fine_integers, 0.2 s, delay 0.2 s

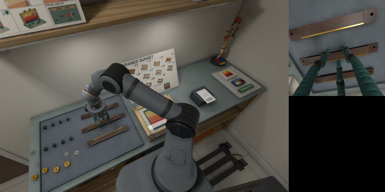R 518 181 22, 0 0 -100, -51 86 0, 50. Base. Head -26 50. Camera 9 136 826, 58 -28 -77, -43 -90 0
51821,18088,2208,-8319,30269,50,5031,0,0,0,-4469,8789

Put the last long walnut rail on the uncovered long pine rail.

51823,18082,2205,-8317,30268,51,3856,1,-8,-1,-4455,8790
